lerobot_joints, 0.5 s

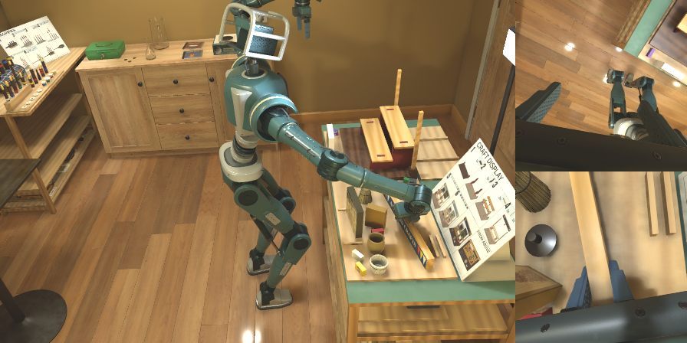R joints 75 71 -97 48 -51 82 -116, 429 -545 858, 4 50 -87, 100 -9 0, 24. L joints -2 132 32 97 138 -107 27, 332 334 1273, 0 0 -100, 0 -100 0, 110. Torso joints 392. Base. Camera -252 -1645 2014, 12 80 -59, 97 -21 -9
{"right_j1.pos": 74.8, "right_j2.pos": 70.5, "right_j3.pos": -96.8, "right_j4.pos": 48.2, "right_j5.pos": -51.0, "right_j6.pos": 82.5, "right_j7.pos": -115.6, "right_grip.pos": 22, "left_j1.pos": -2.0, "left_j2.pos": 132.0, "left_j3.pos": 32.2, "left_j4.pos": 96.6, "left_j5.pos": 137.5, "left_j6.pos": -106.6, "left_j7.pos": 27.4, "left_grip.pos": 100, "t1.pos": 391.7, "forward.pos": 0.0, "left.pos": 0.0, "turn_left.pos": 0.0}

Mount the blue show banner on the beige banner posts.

{"right_j1.pos": 85.5, "right_j2.pos": 75.3, "right_j3.pos": -93.1, "right_j4.pos": 63.6, "right_j5.pos": -58.1, "right_j6.pos": 87.2, "right_j7.pos": -99.6, "right_grip.pos": 13, "left_j1.pos": -2.0, "left_j2.pos": 132.0, "left_j3.pos": 32.2, "left_j4.pos": 96.6, "left_j5.pos": 137.5, "left_j6.pos": -106.6, "left_j7.pos": 27.4, "left_grip.pos": 100, "t1.pos": 391.8, "forward.pos": 0.2, "left.pos": 0.1, "turn_left.pos": 0.0}
